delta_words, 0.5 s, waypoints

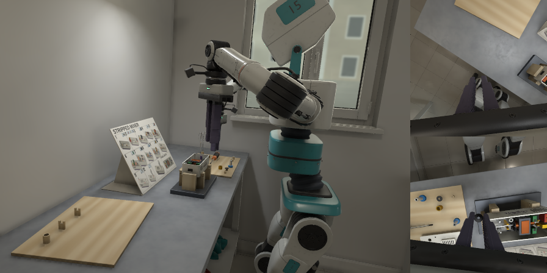R 66 324 1353, 0 100 0, -50 0 -86, 20. L 31 178 868, -1 100 0, -48 0 88, 15. Base. Camera 486, 1 20 98, 100 -6 0

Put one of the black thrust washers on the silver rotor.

R left 40 up 2 near 50 ccw 26 close 19 L right 0 tipaway 0 B500500500
